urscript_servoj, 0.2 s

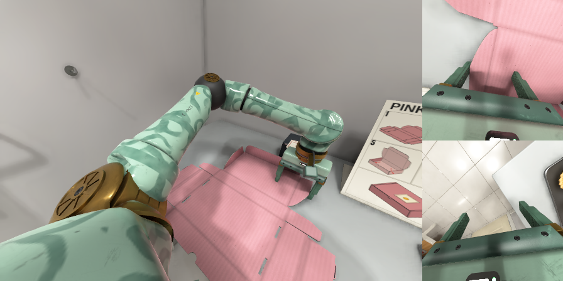R joints 126 61 -92 88 143 -128 73, 571 -401 94, 0 0 -100, 0 100 0, 110. L joints -44 137 58 98 134 -91 96, 578 252 14, 0 3 -100, -37 93 3, 88. Torso joints 136. Base. Head 65 31. Camera 204 80 369, 37 78 -51, 90 -43 0
servoj([2.1905, 1.0727, -1.6061, 1.5340, 2.4940, -2.2325, 1.2697]) # right
rq_move(0) # right
servoj([-0.7691, 2.3993, 1.0170, 1.7035, 2.3306, -1.5856, 1.6835]) # left
rq_move(50) # left
set_torso([0.136])
set_base([0.000, 0.000, 0.0000])
set_head([1.1284, 0.5352])

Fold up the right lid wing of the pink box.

servoj([2.1927, 1.0684, -1.6072, 1.5307, 2.4960, -2.2348, 1.2721]) # right
servoj([-0.7918, 2.3649, 1.0338, 1.7169, 2.3023, -1.5521, 1.6604]) # left
rq_move(56) # left
set_base([0.000, 0.000, 0.0002])
